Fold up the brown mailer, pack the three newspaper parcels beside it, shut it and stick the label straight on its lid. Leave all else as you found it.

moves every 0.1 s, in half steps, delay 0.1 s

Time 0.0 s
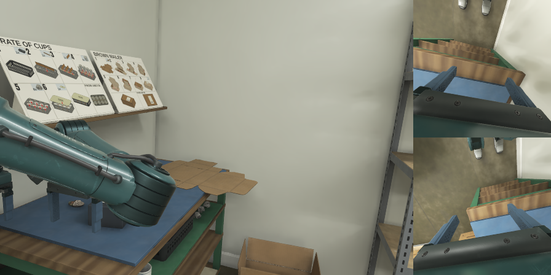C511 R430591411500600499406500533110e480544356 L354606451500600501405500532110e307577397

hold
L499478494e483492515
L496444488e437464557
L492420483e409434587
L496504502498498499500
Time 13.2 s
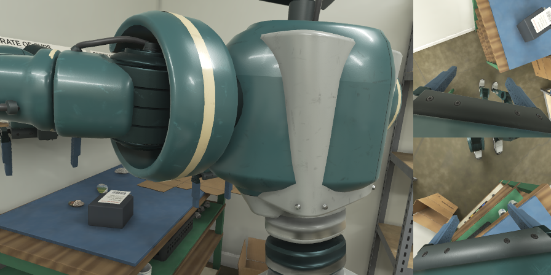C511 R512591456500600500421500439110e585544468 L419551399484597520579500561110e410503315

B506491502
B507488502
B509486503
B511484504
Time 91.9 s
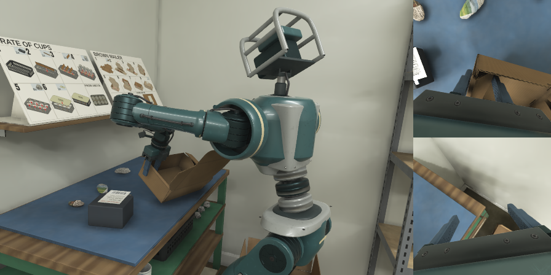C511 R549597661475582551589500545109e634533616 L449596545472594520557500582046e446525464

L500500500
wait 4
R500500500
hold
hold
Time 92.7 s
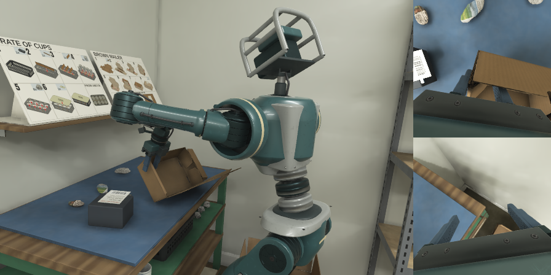C511 R549597661475582551589500545109e634533616 L449595545472594520557500582046e446525464

L498502496500500500496
L496500495
L494500494500500500496
L493500493
L494500491500498500496
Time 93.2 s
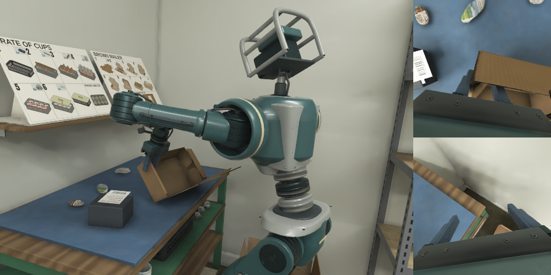C511 R549597661475582551589500545109e634533616 L449595545472594520557500582041e446525463

L494500491
L495500492499500502496
L495500492
L496500495499500502496
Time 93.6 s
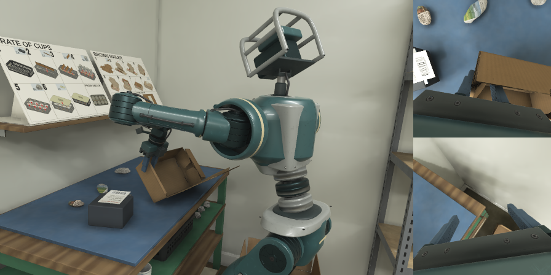C511 R549597661475582551589500545109e634533616 L447595543472594520557500582035e446525461

hold
L500500500497500501496
hold
L500500500500500500496
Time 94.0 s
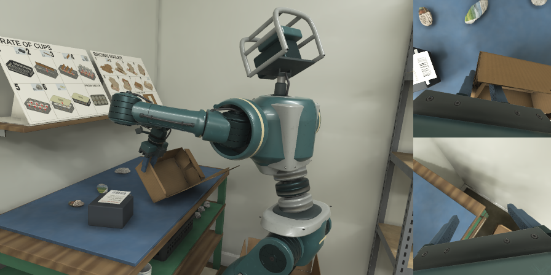C511 R549597661475582551589500545109e634533616 L447595542472594519557500582032e446525461

hold
hold
L484510511499498502496
L469518523e499506523
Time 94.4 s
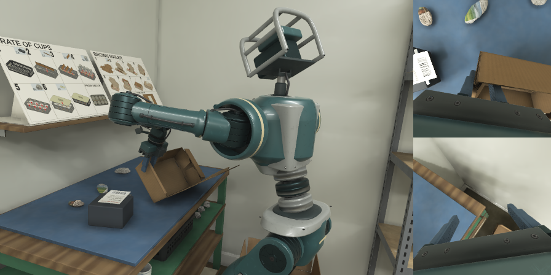C511 R549597661475582551589500545109e634533616 L447595542472594520557500582030e446525460

R500500500 L461526527e500506526
L462528526500500500496
L467530522
L468532520
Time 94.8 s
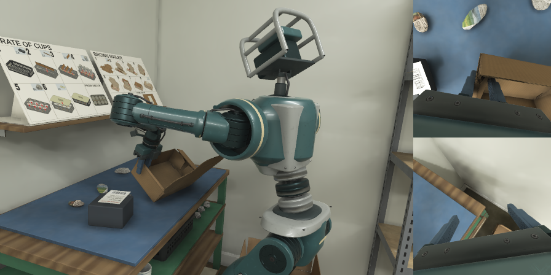C511 R549597661475582551589500545109e634533616 L440600547472594519557500582027e446527465

L470536521499500502496
L471538520
L475538517
L480538513501500503496
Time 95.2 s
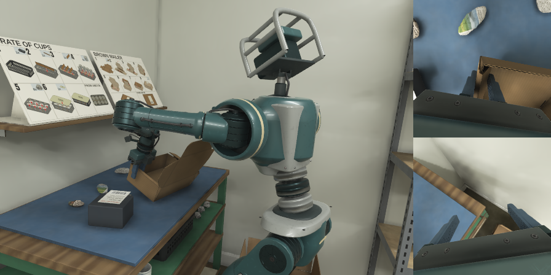C511 R549597661475582551589500545109e634533616 L433608552472594519557500582025e446533471

L484536511
R495500497499498502496 L489532507499500502496
R470496476489490507500 L505520496
R441494451477482514496e484486506 L522506483
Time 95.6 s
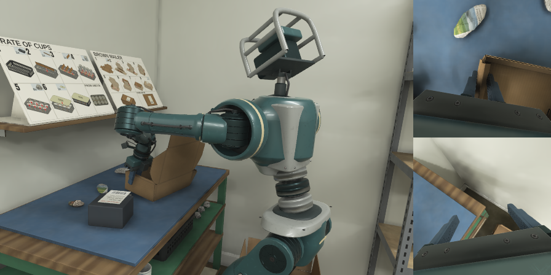C511 R548597661473582550589501546105e633533616 L430615554472594519556500583022e447536473

R427490439470478517496 L531500477499500502496
R427488439470476517496 L531498477
R427490439470476517496 L533500478500502500500e496492483
R426490437472476518496 L533502478500502500496e496492483
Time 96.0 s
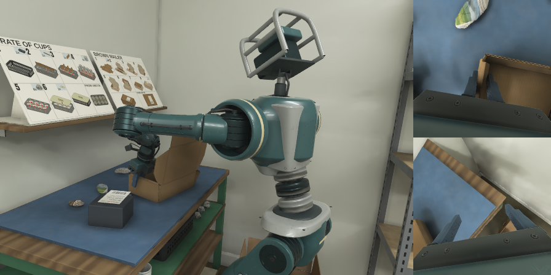C511 R535595650459586530581519556099e629531618 L436615550472594519556500583020e446536470

R426488437472476518496e480490509 L531502477e498492485
R428492438470476517496e461504513 L530502479500500500496
R430500442470476517496 L519498488
R435512442473478516496 L507498497497500501496
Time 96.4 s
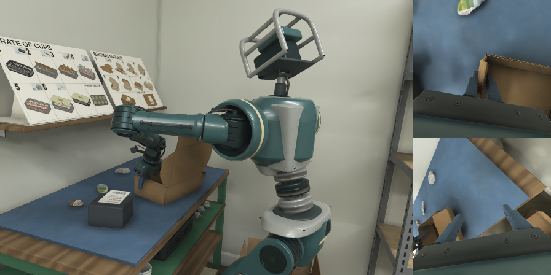C511 R520593637445583503566541562091e621529621 L442616545472594520557499582018e446534467

R438518444473478516496 L500500500497502501506
R439516447473478516496 L500500500500502500506
R438516444473480516496 L500500500500500500506
R443514447476480516496 L500500500500500500506
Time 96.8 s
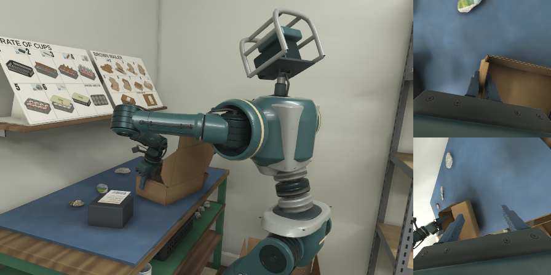C511 R504597624437573475548563561081e608536624 L443616545472594520557500582013e446534467

R464510468486488510496 L500500500500500500506
R488502490495496504496 L500500500500500500506
R498498499499500502496 L500500500500500500506
R502500501500500500496 L500500500500500500506
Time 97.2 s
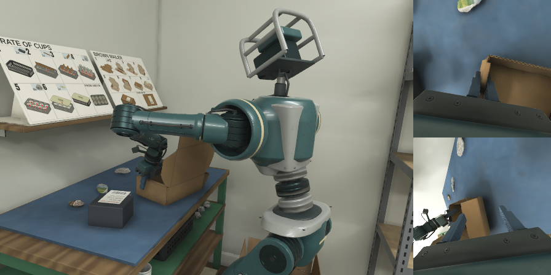C511 R498598618435566464540571558073e604540624 L443616545472594519557500582009e446534467

R502502501500500500496
R501500498500500500496
R500500500500500500496
R500500500500500500496
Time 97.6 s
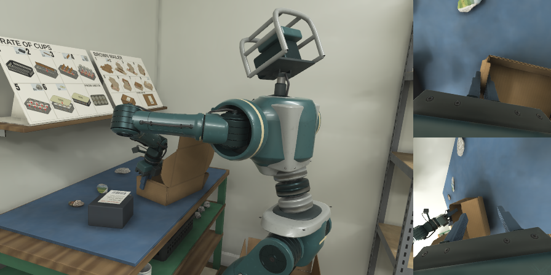C511 R498598618435566464540571558067e605540624 L443616545472594519557500582009e446534467

R500500500500500500496
R500500500500500500496
R500500500500500500496
R500500500500500500496
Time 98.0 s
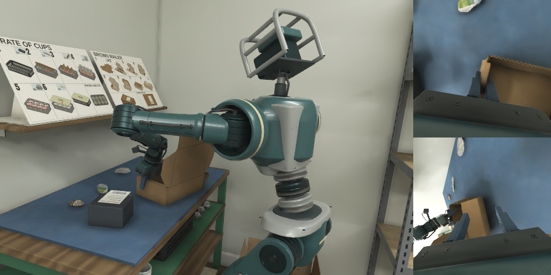C511 R498598618435566464540571558057e605540624 L443616545472594519557500582009e446534467

R500500500500500500496
R500500500500500500496
R500500500500500500496 L500498500501500498506
R500500500500500500496
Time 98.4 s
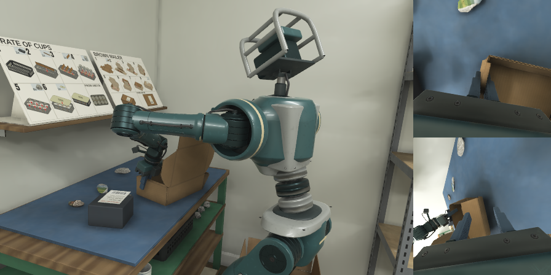C511 R498598618435566464540571558051e605540624 L443616545472594519557500582009e446534467

R500500500500500500496
R500500500500500500496
R500500500500500500494 L500500500500500500510
hold
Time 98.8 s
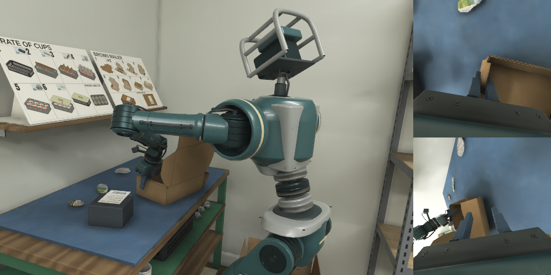C511 R498598618435566464540571558043e604540624 L443616545472594519557500582009e446534466

hold
L500500500500500500497
hold
hold
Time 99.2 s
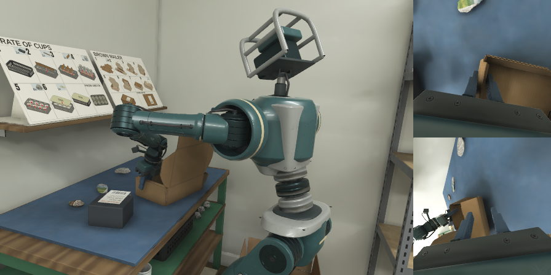C511 R498598618435566464540571558039e604540624 L443615545472594520557500582017e446534466

L500502500
L500514500
L500528500
L500534500
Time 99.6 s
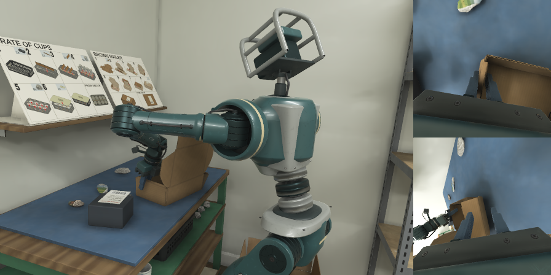C511 R498598618434566464540571558039e604540624 L443617545472594520557500582017e446535467

R497502498500500500505 L498536499500500500495
R481512485492500505500 L498526499
R463524472485500509509 L500514500500500500493
R453530466481500512500 L502508501
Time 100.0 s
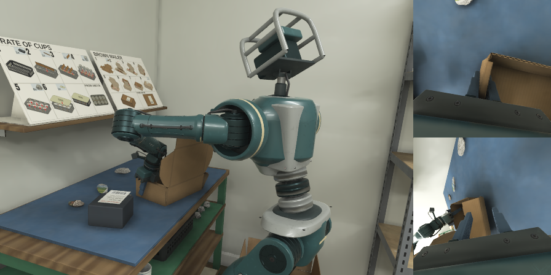C511 R496599617434565462539573557044e603541624 L443622545471594520557500582013e446538468

R453528463483500513510 L502508501
R457514456487500509500
R459500448495502504509
R460498444
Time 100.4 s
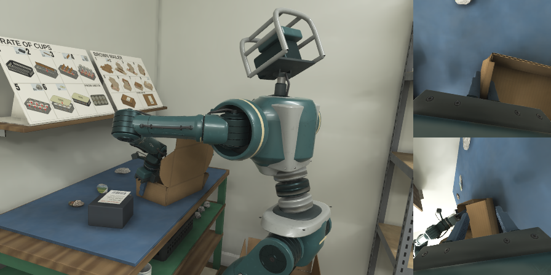C511 R487604608429555455533582548060e596549624 L443622545471594520557500582009e446538468

R463508443501500498495e456488498
R465524447509500494500
R468544446516498486489
R476558459526498478500
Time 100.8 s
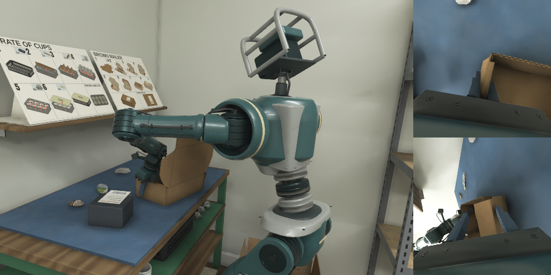C511 R479603598428556458533580549060e588545624 L443622545471594520557500582009e446538468

R485526483536500478494
R499520497539500475500
R501522498539500473496
R502526501540500471500e395396424
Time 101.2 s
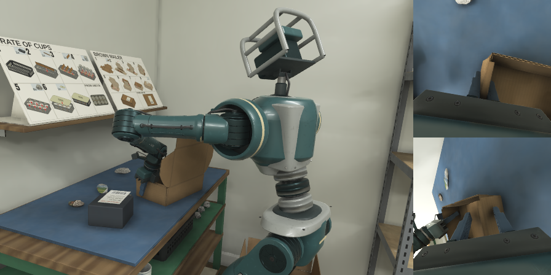C511 R476612592442577475546557568045e564521616 L443622545471594520557500582009e446538468

R501528503540500471497e407430422
R500528504539502473500e426468434
R501530506540502474489e438492444
R503534507540500474500e444508450
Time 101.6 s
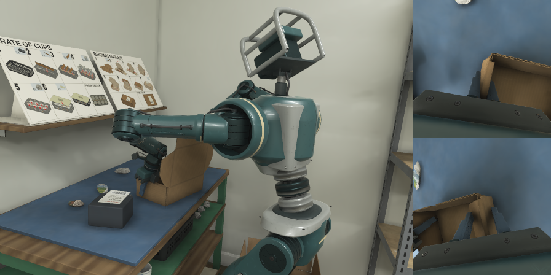C511 R476617592459591499554525580038e548512601 L443622545471594520557500582009e446538468

R503534507537500476484e454522461
R507528511522500483500e477530488
R507522511506500494490e501524510
R506516509e510518518 L501508503
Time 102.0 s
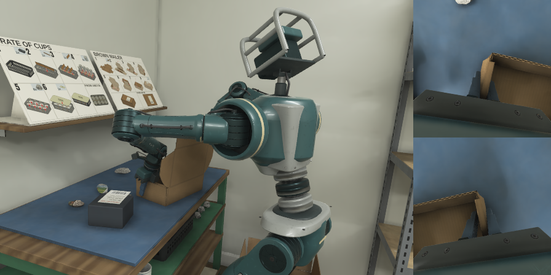C511 R477623594473594520556499583014e542516597 L443622545471594520557500582009e446538468

R502510504499500502494e509514515
R500508504500500500500e509512513
Re507514511
hold
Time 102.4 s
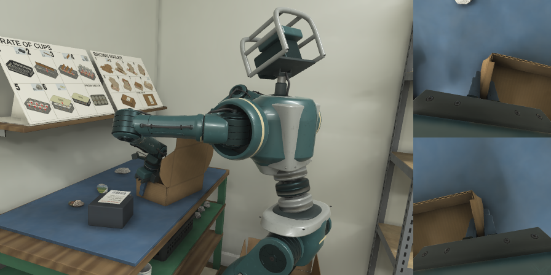C511 R478624595472594519556500583009e543518599 L443622545471594520557500582009e446538468

hold
hold
L498508499494500501503
L495508497490500505509
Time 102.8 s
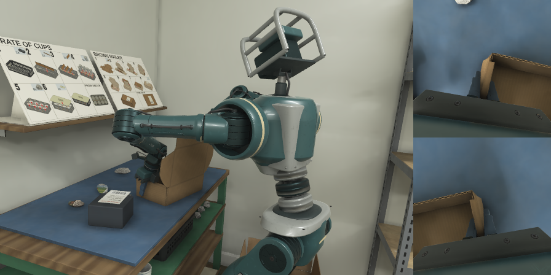C511 R478624595472594519556499583009e544519600 L443622545471594519557501582011e446538468

L493506496486500508500
L490506496486500510500
L490512496
L492522495
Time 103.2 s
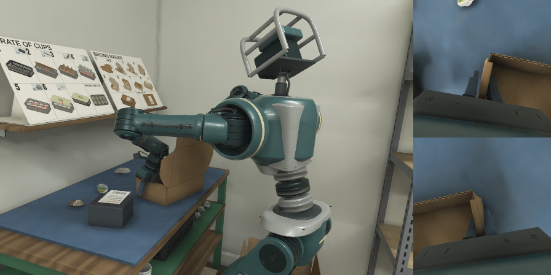C511 R478624595472594519556500583009e544519600 L442623544467594512558510581018e446537472

L492526495
L492528495
L492530495498498503500
L490534496
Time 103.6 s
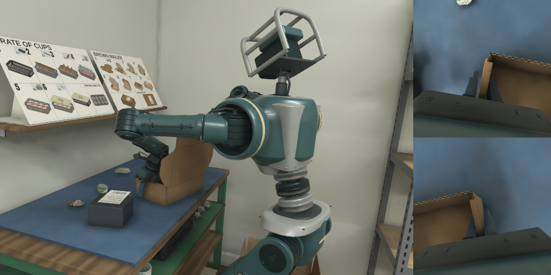C511 R478624595472594519556500583009e544519600 L442624544468594511558510581018e447538472

L492534497
R499508502 L491536499
hold
hold
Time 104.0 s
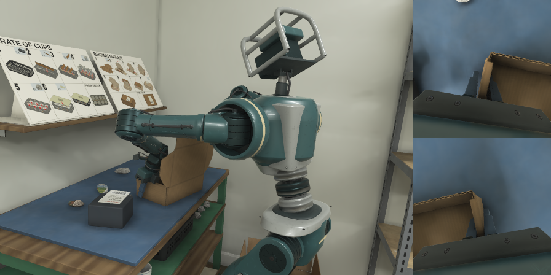C511 R478624595472594519556500583009e544519600 L442624544469595511558510581018e447538473

L487530501504498512500
L483524504508498517500
L480522506510500521500
L480522506510500521500
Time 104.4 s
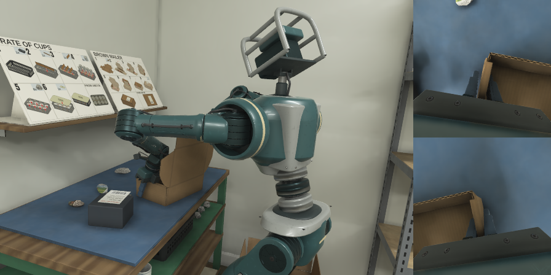C511 R478624595472594519556500583009e544519600 L442623545465593515558509581018e447538472

L482526503505498518500
L483532501
L486536500
L486538500
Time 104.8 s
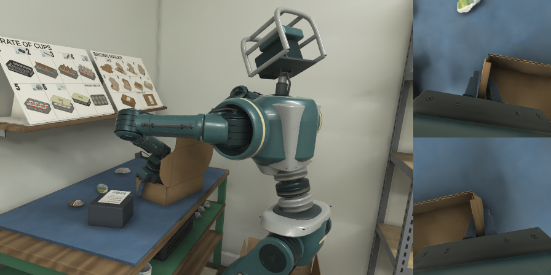C511 R478624595472594519556500583009e544519600 L441623545462591516558510581018e447538472

hold
hold
hold
hold
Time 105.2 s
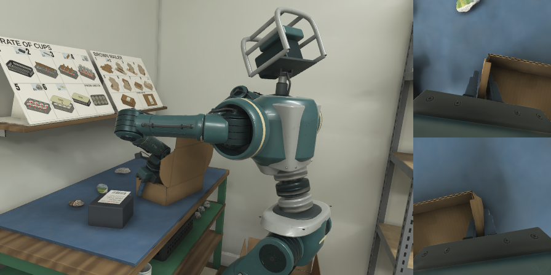C511 R478624595472594519556500583009e544519600 L441623545463591516558510581018e447538472

hold
hold
hold
hold
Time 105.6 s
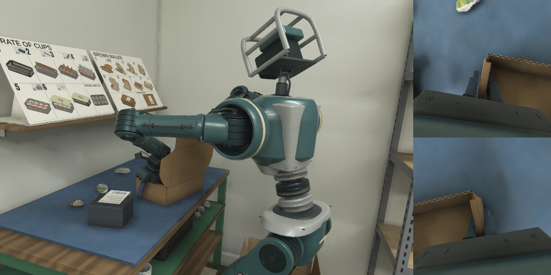C511 R478624595472594519556500583009e544519600 L441623545463592516558510581018e447538472

hold
hold
hold
hold
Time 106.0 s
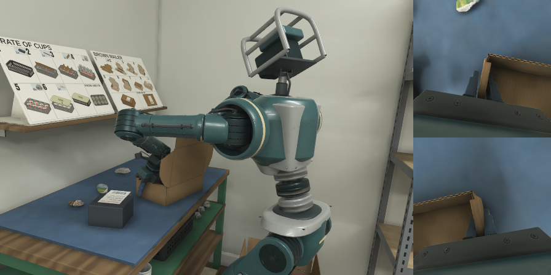C511 R478624595472594519556500583009e544519600 L441623545463591516558510581018e447538472

hold
hold
hold
R497506505504500500500e500502500 L486530500
R495504508511500502505e497504498 L486524500
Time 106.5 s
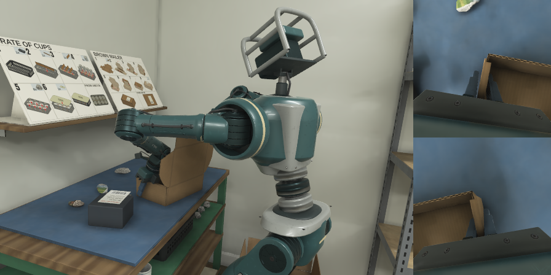C511 R478624595472594520556499583009e544519600 L441623545463591516558510581018e447538472

R494504510515500502500e494502494 L485518502
R492502512517500504504e491504492 L485512502e501502506
R491502511517500504500e493506493 L486508500e502498504
R491504511515500502500e493510496 L487504501
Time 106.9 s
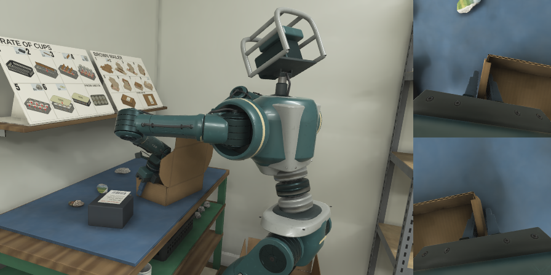C511 R478623596471592526556494583018e543519600 L441622545462591516558510581018e447538472

R495512508511500502500e497514501
R497520508e500524507
R500526507e504530512
R500530507e504528509
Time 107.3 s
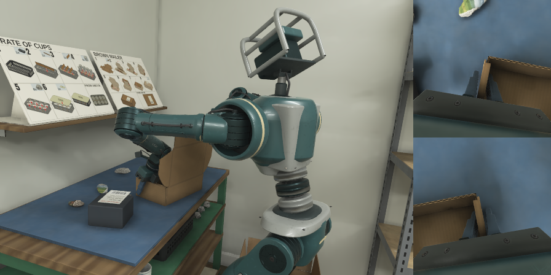C511 R477623597471590532556489582018e543522601 L440622545460590516557511581018e447537472

R500534507e502534508
R500536507e502536508
R497536508e500532504
R497536508e498534503
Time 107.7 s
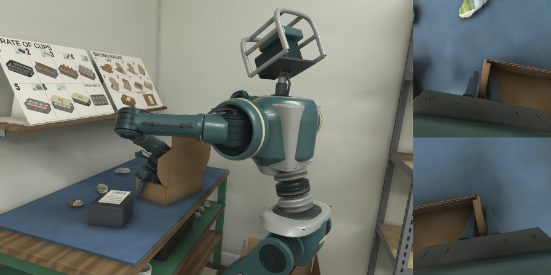C511 R477624597472591531555489583018e544525602 L440621545459590516557511581018e447537472

R497538508e501534506
R496540507e500538504
hold
hold
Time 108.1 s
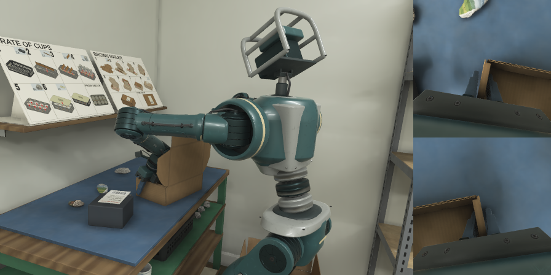C511 R477624596473592530555489583018e546527604 L440621545459590517557511581018e447537472

hold
R495528508
R495518508e502520504
R495508508e507516507
R496502507507502507506e506510506 L496510500502500501506
